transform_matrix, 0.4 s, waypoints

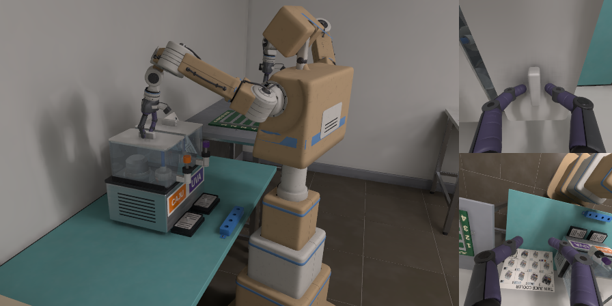R 349 -330 475, 8 4 -100, -43 90 0, 42, tips 0 -29 146, 0 29 147. L 512 304 389, 20 4 -98, -25 97 -1, 31, tips 0 24 145, 0 -23 146. Base. Camera -544 1271 868, 52 -77 -37, -82 -57 3
right matrix: -0.901 -0.426 0.081 0.349 -0.424 0.905 0.039 -0.330 -0.090 0.001 -0.996 0.475; gripper: 0.042; thumb: 0.000 -0.029 0.146; index: 0.000 0.029 0.147
left matrix: -0.947 -0.250 0.201 0.512 -0.247 0.968 0.041 0.304 -0.205 -0.010 -0.979 0.389; gripper: 0.031; thumb: 0.000 0.024 0.145; index: 0.000 -0.023 0.146
base: 0.000 0.000 0.000

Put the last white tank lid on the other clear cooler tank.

right matrix: -0.901 -0.426 0.081 0.349 -0.424 0.905 0.038 -0.330 -0.090 0.000 -0.996 0.474; gripper: 0.041; thumb: 0.000 -0.029 0.145
left matrix: -0.952 -0.251 0.176 0.485 -0.247 0.968 0.043 0.308 -0.181 -0.003 -0.983 0.441; gripper: 0.080; thumb: 0.000 0.049 0.146; index: 0.000 -0.048 0.146
